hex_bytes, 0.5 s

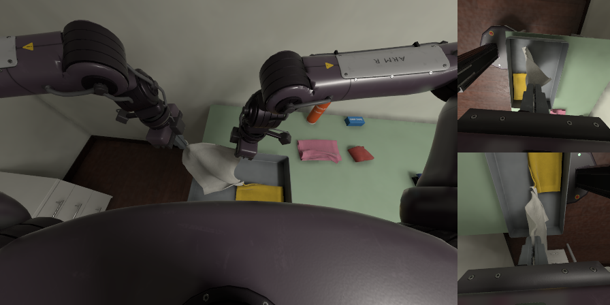R 32 446 237, -20 98 6, -13 4 -99, 3. L -146 412 247, 18 98 1, 13 -3 99, 2. Base. Head 0 62. Camera 842, 0 88 47, 100 0 0

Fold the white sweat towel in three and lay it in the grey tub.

8A375675E7EE8B6812FFA7C99138227EF84D80BFFF800800800800800
